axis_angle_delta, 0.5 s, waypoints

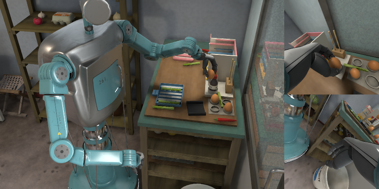R 351 -117 683, 0 0 -100, -10 100 0, 19, tips 15 30 124, 24 64 125, 6 64 126. L 488 470 957, 33 -11 -94, -32 -95 0, 37, tips 15 -19 125, 24 -72 125, 7 -72 126. Base. Camera 872 -911 1836, -42 69 -59, 87 50 -3

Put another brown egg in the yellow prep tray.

right position: 0.0 0.0 0.0; rotation: -0.90 -0.44 0.06 0.1; gripper: 1.9; thumb: 0.0 0.0 0.0; index: 0.0 0.0 0.0; middle: 0.0 0.0 0.0
left position: -9.2 8.5 1.2; rotation: 0.04 0.04 -1.00 8.8; gripper: 2.2; thumb: 0.0 -0.6 -0.1; index: -0.1 0.3 0.0; middle: 0.0 0.4 -0.1
base: 0.0 0.0 0.0
